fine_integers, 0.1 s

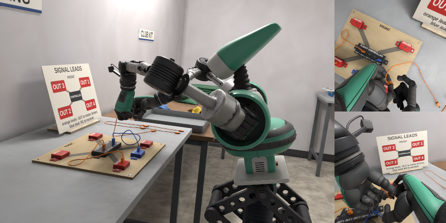R 534 21 123, 38 60 -71, 89 -44 12, 30, tips 16 16 109, 16 78 110, 6 43 71, -10 41 62, -22 40 56. L 527 13 126, -22 -71 -67, -37 -58 73, 0, tips 18 -37 106, 19 -56 108, 6 -45 62, -10 -42 56, -22 -42 51. Base. Camera 46 1324 419, 24 -95 -19, -96 -26 8
53441,2110,12348,-22114,-14525,-10060,2967,1569,1597,10949,1599,7831,10977,642,4297,7053,-1024,4145,6168,-2173,4004,5588,52692,1331,12625,22429,-5536,-603,0,1823,-3749,10609,1855,-5621,10782,647,-4491,6249,-1005,-4208,5629,-2183,-4191,5086,0,0,0

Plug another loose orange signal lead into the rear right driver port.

53440,2108,12353,-22137,-14502,-10071,3668,1400,1162,11341,1509,8319,11401,642,4303,7290,-1023,4173,6398,-2173,4004,5787,52692,1334,12623,22430,-5536,-602,10,2118,-5850,9107,2357,-3623,9324,648,-4493,6240,-1048,-4168,5666,-2150,-4211,5099,0,1,-2
